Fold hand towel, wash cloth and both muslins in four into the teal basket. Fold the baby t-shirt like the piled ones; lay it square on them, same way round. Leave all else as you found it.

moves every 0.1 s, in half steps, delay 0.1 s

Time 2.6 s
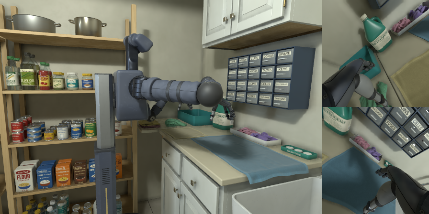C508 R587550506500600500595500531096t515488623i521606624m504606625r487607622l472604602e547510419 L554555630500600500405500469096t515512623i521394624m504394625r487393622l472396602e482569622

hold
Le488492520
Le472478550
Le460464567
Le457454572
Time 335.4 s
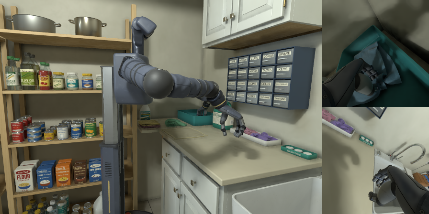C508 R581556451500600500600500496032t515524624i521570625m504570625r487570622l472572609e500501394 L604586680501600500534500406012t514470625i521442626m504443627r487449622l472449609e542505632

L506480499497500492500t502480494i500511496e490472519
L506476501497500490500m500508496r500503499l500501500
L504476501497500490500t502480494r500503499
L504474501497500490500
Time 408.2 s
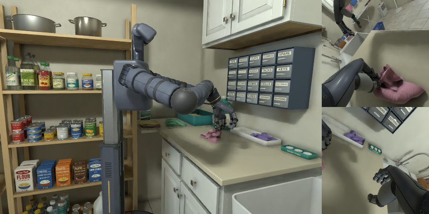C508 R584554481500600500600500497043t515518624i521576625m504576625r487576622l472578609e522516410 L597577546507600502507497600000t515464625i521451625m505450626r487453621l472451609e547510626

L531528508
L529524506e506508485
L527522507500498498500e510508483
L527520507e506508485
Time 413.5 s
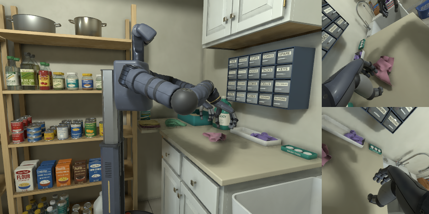C508 R585554481500600500600500497043t515518624i521576625m504576625r487576622l472578609e522517410 L582563570500600500432500573043t515482624i521424625m504424626r488424621l472422609e521498652

R497508521500490498500t500503500i500499500r500499500l500499500
R497520543500480500500t501508499i500497500m500498500
R499528555500474500500t500503500i500499500m500499500
R499530561500472500500t500499500m500498500
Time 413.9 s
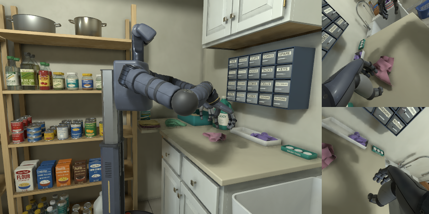C508 R584556486500600500600500504039t515521624i521574625m504576625r487575622l472577609e524518412 L582563570500600500432500573043t515482624i521424625m504424626r488424621l472422609e522498652

R498530563500468500500
R498532565500466500500
R496534565500466500500
R498534563500468500500e518512528
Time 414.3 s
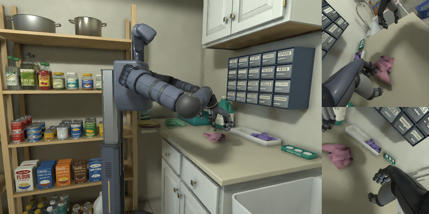C508 R584563499500600499596500527039t515520624i521574625m504574625r487575622l472577609e528522418 L582563570500600500432500573043t515482624i521424625m504424626r488424621l472422609e522498652

R499530559502468500500e518508528
R499528555502470500500e515508526
R498528549500472500500
R499522540500476498500
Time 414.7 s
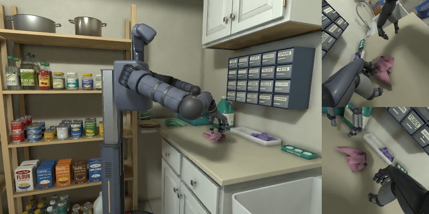C508 R583570512500600500587500549039t515520624i521574625m504574625r487575622l472577609e532524425 L582563570500600500432500573043t515482624i521424625m504424626r488424621l472422609e522498652

R499514522
R499504506502496500500
hold
hold
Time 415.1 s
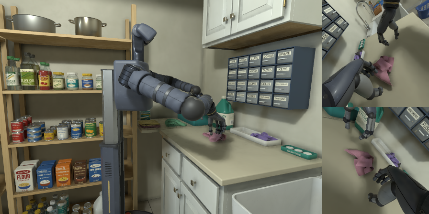C508 R583573518500600500581500559039t515520624i521574625m504574625r487575622l472577609e533526428 L582563570500600500432500573043t515482624i521424625m504424626r488424621l472422609e522498652

hold
hold
L500502500500492500500t500505500i500495500m500495499r500495500l500495500
L500502500500486500500
